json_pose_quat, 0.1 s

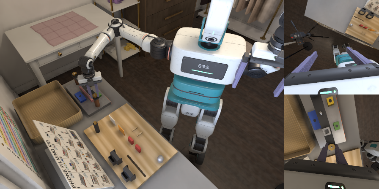R 230 -589 127, 0 0 -100, -55 84 0, 29. L 325 183 536, 0 0 -100, 0 -100 0, 128. Base. Camera 915 -40 1052, -63 -22 -75, -32 95 -1
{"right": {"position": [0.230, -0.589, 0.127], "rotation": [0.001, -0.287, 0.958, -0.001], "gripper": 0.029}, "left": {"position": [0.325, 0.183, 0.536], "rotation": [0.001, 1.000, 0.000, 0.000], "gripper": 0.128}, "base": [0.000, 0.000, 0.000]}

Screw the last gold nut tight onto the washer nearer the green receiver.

{"right": {"rotation": [0.001, -0.047, 0.999, -0.001], "gripper": 0.019}}
